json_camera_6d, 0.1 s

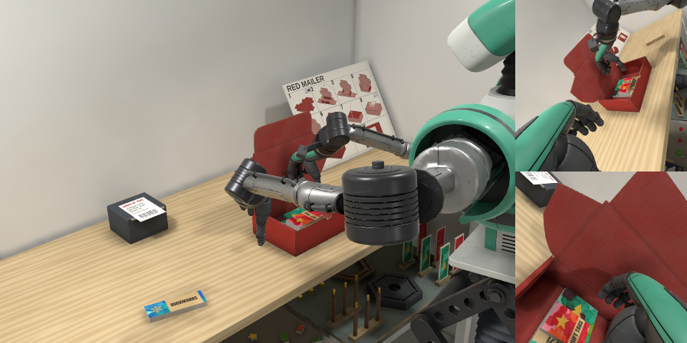R 125 39 1565, 9 86 50, -65 -33 68, 66, tips 15 6 124, 21 87 126, 4 88 125, -12 87 121, -27 88 110. L 10 112 1251, 4 81 59, -6 59 -80, 70, tips 15 -5 125, 21 -89 125, 4 -89 125, -12 -90 122, -28 -91 108. Base. Camera 1644, -3 -91 -42
{"right": {"position": [0.125, 0.039, 1.565], "rotation": [-0.754, 0.385, -0.532, -0.651, -0.331, 0.683], "gripper": 0.066, "thumb": [0.015, 0.006, 0.124], "index": [0.021, 0.087, 0.126], "middle": [0.004, 0.088, 0.125], "ring": [-0.012, 0.087, 0.121], "little": [-0.027, 0.088, 0.110]}, "left": {"position": [0.010, 0.112, 1.251], "rotation": [0.997, 0.002, -0.078, -0.064, 0.593, -0.803], "gripper": 0.070, "thumb": [0.015, -0.005, 0.125], "index": [0.021, -0.089, 0.125], "middle": [0.004, -0.089, 0.125], "ring": [-0.012, -0.090, 0.122], "little": [-0.028, -0.091, 0.108]}, "base": [0.000, 0.000, 0.000]}

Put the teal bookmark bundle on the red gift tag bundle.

{"right": {"position": [0.125, 0.038, 1.565], "rotation": [-0.748, 0.389, -0.538, -0.657, -0.328, 0.678], "gripper": 0.066, "thumb": [0.015, 0.007, 0.124], "index": [0.021, 0.087, 0.126], "middle": [0.004, 0.087, 0.125], "ring": [-0.012, 0.087, 0.121], "little": [-0.028, 0.089, 0.110]}, "left": {"position": [0.008, 0.113, 1.251], "rotation": [0.997, 0.002, -0.078, -0.064, 0.593, -0.803], "gripper": 0.070, "thumb": [0.015, -0.005, 0.125], "index": [0.021, -0.089, 0.125], "middle": [0.004, -0.090, 0.125], "ring": [-0.012, -0.090, 0.122], "little": [-0.028, -0.091, 0.108]}, "base": [0.000, 0.000, 0.000]}
